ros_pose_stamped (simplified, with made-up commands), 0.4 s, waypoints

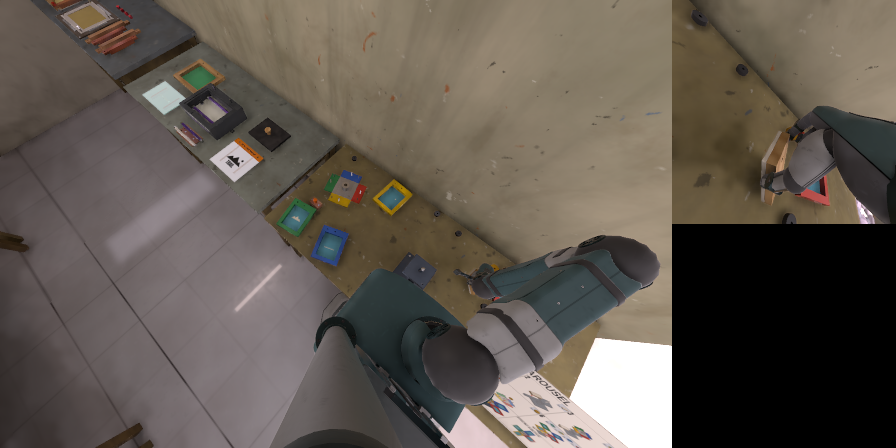R 475 -142 881, -2 -16 -99, 99 -14 1, 35, tips 15 11 124, 16 78 125, 6 45 63. Base. Camera -18 210 1850, 27 24 -93, 66 -75 0
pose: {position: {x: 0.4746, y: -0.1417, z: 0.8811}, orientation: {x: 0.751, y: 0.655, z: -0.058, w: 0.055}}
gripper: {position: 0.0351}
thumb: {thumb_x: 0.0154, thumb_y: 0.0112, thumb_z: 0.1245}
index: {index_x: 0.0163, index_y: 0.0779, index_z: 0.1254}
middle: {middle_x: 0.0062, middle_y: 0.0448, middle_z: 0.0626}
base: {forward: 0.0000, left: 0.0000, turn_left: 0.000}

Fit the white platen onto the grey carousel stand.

pose: {position: {x: 0.4741, y: -0.1435, z: 0.8912}, orientation: {x: 0.832, y: 0.555, z: 0.009, w: 0.000}}
gripper: {position: 0.0204}
thumb: {thumb_x: 0.0171, thumb_y: 0.0387, thumb_z: 0.1193}
index: {index_x: 0.0184, index_y: 0.0510, index_z: 0.1191}
middle: {middle_x: 0.0061, middle_y: 0.0438, middle_z: 0.0638}
